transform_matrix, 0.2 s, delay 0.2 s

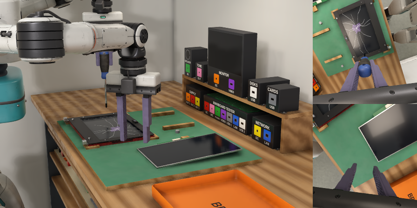R 394 -331 98, 0 0 -100, 82 -57 0, 50. L 409 126 218, 0 0 -100, -99 13 0, 31. Base. Camera 112 -1463 489, 28 93 -25, 96 -29 -2
right matrix: 0.567 0.824 0.001 0.394 0.824 -0.567 0.004 -0.331 0.004 -0.001 -1.000 0.098; gripper: 0.050
left matrix: -0.130 -0.991 -0.002 0.409 -0.991 0.130 0.002 0.126 -0.002 0.003 -1.000 0.218; gripper: 0.031
base: 0.000 0.000 0.000

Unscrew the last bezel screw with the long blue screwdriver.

left matrix: -0.853 -0.521 -0.001 0.449 -0.521 0.853 0.003 0.131 0.000 0.003 -1.000 0.222; gripper: 0.000
